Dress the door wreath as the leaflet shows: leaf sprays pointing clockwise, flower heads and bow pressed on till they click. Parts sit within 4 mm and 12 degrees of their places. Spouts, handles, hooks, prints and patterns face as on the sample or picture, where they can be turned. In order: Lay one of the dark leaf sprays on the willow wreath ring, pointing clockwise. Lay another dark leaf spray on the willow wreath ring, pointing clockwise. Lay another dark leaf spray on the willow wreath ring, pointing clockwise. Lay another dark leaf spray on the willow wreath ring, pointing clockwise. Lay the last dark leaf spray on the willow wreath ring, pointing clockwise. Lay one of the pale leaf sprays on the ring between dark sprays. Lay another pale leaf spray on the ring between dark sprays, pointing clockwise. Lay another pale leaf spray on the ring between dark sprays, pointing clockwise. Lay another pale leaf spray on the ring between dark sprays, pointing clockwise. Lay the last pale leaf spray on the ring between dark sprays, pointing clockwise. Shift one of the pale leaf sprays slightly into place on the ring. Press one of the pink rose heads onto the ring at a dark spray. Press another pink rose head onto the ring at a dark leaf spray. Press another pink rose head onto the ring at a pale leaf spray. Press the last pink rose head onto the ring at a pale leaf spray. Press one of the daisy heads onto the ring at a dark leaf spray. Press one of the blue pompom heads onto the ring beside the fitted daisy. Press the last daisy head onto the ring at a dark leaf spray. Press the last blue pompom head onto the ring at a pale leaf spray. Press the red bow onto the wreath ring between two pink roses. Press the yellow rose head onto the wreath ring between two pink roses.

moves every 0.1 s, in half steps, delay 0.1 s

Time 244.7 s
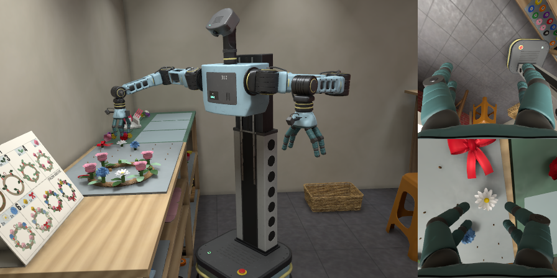C514 R376606721498600500524501597058t519463631i519537631m481537631r481463631e442534758 L580588545500600499433500575112t519566631i519434631m481434631r481566631e629541603

hold
hold
hold
hold
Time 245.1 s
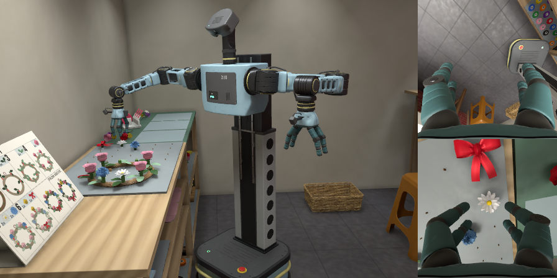C514 R375605719498600500522500597058t519463631i519537631m481537631r481463631e440534759 L582589547500600500432500573112t519566631i519434631m481434631r481566631e629541607

hold
hold
hold
hold
